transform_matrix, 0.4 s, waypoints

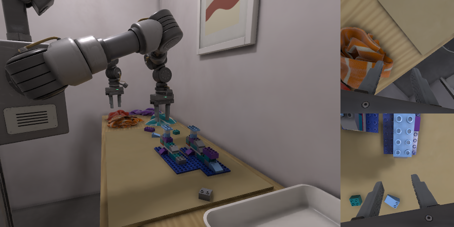R 553 -103 152, -1 0 -100, -100 2 1, 50. L 501 330 166, 0 0 -100, -96 -28 0, 50. Base. Camera 23 -813 361, 62 76 -20, 77 -63 -1
right matrix: -0.015 -1.000 -0.009 0.553 -1.000 0.015 -0.003 -0.103 0.003 0.009 -1.000 0.152; gripper: 0.050
left matrix: 0.280 -0.960 0.001 0.501 -0.960 -0.280 0.000 0.330 0.000 -0.001 -1.000 0.166; gripper: 0.050
base: 0.000 0.000 0.000

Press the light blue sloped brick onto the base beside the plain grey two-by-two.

right matrix: 0.596 -0.803 -0.001 0.586 -0.803 -0.596 0.000 -0.022 -0.001 0.001 -1.000 0.122
left matrix: 0.280 -0.960 0.001 0.501 -0.960 -0.280 0.000 0.330 0.000 -0.001 -1.000 0.167
